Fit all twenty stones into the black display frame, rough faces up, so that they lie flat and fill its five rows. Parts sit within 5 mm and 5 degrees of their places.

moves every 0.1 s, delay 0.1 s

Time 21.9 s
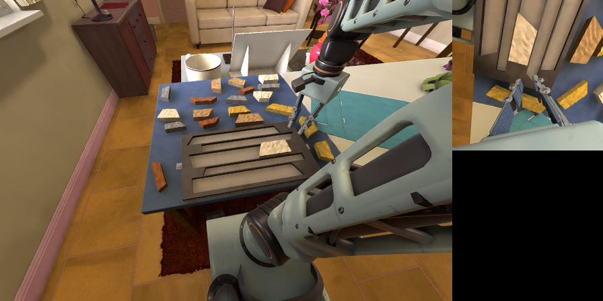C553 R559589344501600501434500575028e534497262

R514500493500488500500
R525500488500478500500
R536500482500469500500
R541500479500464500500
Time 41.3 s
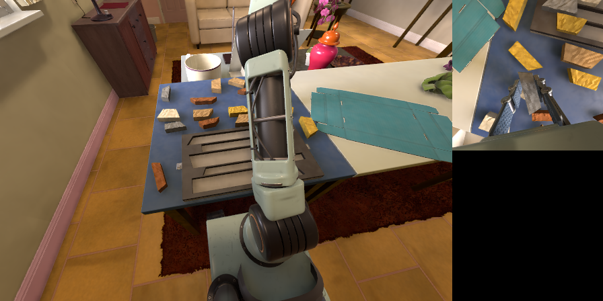C553 R547587400515597481418501443032e515524330

R477498446500551501500
R478498447500551500500
R478498447499551500500
R478499448499551501500e501473447
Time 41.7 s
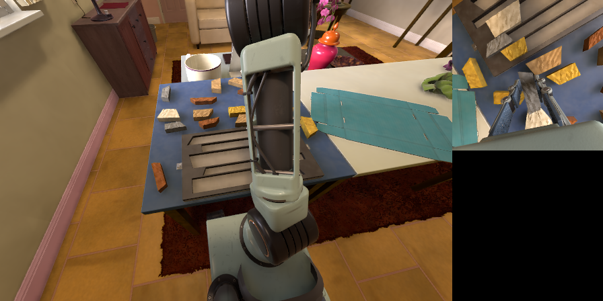C553 R537587377497597477402501517032e510511313

R479498448500551501500
R480498450500548500500
R482499454500543500500
R484501460499538500500
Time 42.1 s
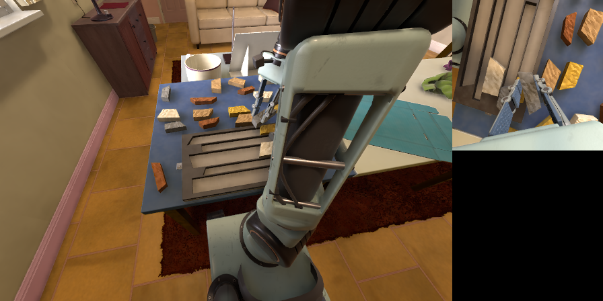C553 R528587354481597487440499580032e517499285

R486504467499533501500e551499447
R489508476500525500500
R494509486500515500500
R498508494
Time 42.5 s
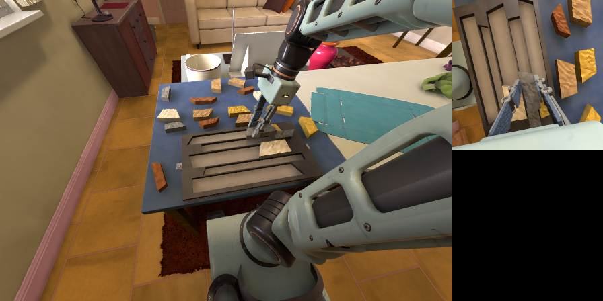C553 R522590341477597496480499598032e538497261

R500504499499501500500
R500501500
hold
hold
